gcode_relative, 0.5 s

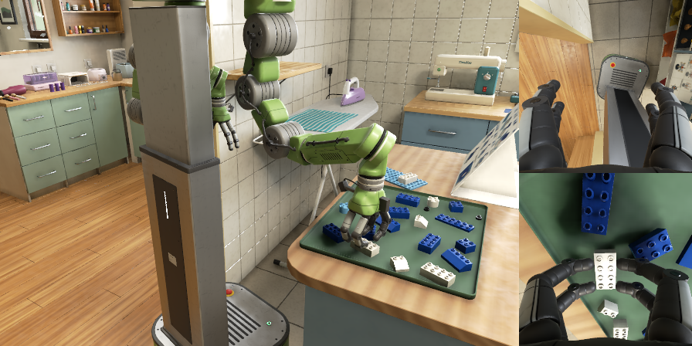R 47 -559 27, 0 0 -100, 100 -9 0, 28, tips 19 -22 131, 18 22 130, -18 22 131, -18 -22 131. L 192 199 78, 0 0 -100, 18 -98 0, 126, tips 18 74 147, 18 -74 147, -18 -74 147, -18 74 147. Base. Camera -705 -986 549, 63 68 -38, 73 -69 -1

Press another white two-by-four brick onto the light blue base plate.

T1 G91 G1 X-0.9 Y0.2 Z-5.0 A0.0 B0.0 C0.0 S17.0
T1 M100 (thumb) -0.8 6.4 -2.0
T1 M100 (index) 0.0 -7.4 -2.1
T1 M100 (middle) 0.0 -8.0 -2.8
T1 M100 (ring) 0.0 8.0 -2.8
